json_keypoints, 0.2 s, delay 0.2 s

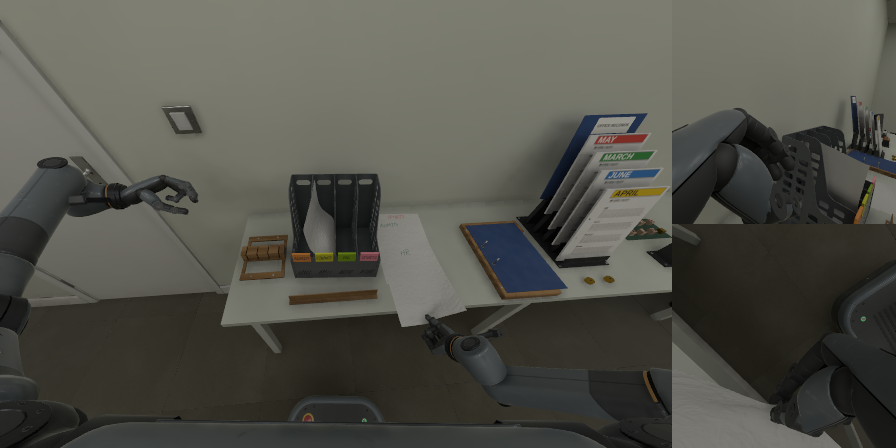R 382 -295 6, 89 24 -39, -38 -9 -92, 0, tips 16 40 124, 24 51 125, 6 44 73, -13 40 65. L 569 406 331, -16 -80 -57, -81 44 -39, 22, tips 16 -27 123, 25 -66 124, 6 -66 125, -13 -40 66. Base. Head 1 48. Camera 129 1 743, 67 1 -74, 1 -100 0
{"right": {"points": [274.9, -323.8, 52.3, 385.4, -293.8, 14.9, 377.8, -295.7, -3.5], "thumb": [15.7, 40.4, 124.0], "index": [23.8, 50.7, 124.9], "middle": [5.6, 43.9, 73.0], "ring": [-13.1, 40.3, 65.3]}, "left": {"points": [588.1, 502.8, 399.9, 552.3, 415.4, 322.9, 586.4, 397.1, 339.3], "thumb": [16.4, -27.4, 123.4], "index": [25.2, -65.9, 124.5], "middle": [5.6, -66.0, 124.7], "ring": [-13.1, -39.9, 66.4]}, "base": [0.0, 0.0, 0.000], "head": [0.010, 0.836]}

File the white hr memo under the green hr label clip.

{"right": {"points": [298.5, -329.0, 131.7, 394.3, -301.5, 64.2, 382.0, -305.0, 48.3], "thumb": [18.1, 55.4, 118.3], "index": [22.9, 36.9, 119.2], "middle": [5.6, 43.9, 69.1], "ring": [-13.2, 40.3, 61.1]}, "left": {"points": [588.3, 503.1, 399.7, 552.3, 415.8, 322.7, 586.6, 397.4, 339.2], "thumb": [16.5, -27.3, 123.4], "index": [25.0, -65.9, 124.5], "middle": [5.6, -66.3, 124.9], "ring": [-13.3, -39.9, 66.5]}}
